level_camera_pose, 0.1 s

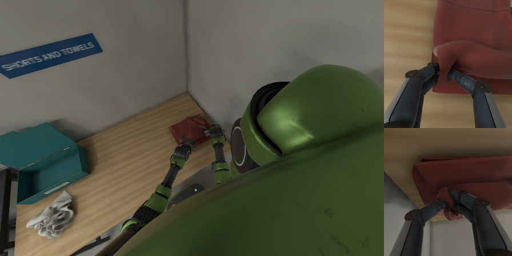R 119 889 482, -39 85 36, -79 -10 -61, 0, tips 0 -5 141, 12 7 144, -12 7 144. L -47 888 376, -23 85 47, 86 -4 50, 0, tips 0 6 141, 12 -9 145, -12 -8 145. Base. Head -35 60. Camera 959, 0 87 50, 100 0 0
R530722370461585536421490439000t500500500i500500500m500500500 L488722344477585547586496550000t500500500i500500500m500500500 B500500500 E500500

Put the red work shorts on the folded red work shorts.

Rt500518489i500484492m500484492 L488722344477586546586495550000t500482490i500519491m500517491
